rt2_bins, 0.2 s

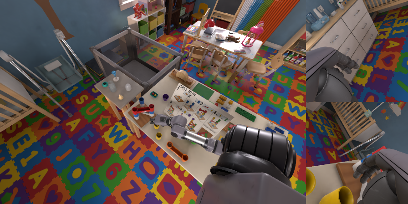R 367 -356 85, 31 -14 -94, 89 40 24, 62, tips 15 8 125, 24 85 125, 5 85 125, -11 41 66, -27 38 59. L 301 362 162, 8 0 -100, -71 -70 -6, 96, tips 15 12 123, 26 -105 124, 5 -106 125, -16 -106 122, -40 -102 103. Base. Head -56 58. Camera 199 -57 924, 30 -44 -84, -83 -56 0

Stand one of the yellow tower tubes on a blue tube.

0 128 128 112 128 128 128 113 128 129 128 128 126 128 128 126 128 128 128 128 128 128 128 128 128 128 128 128 128 0 128 128 128 128 128 128 128 128 128 128 128 128 128 128 128 128 128 128 128 128
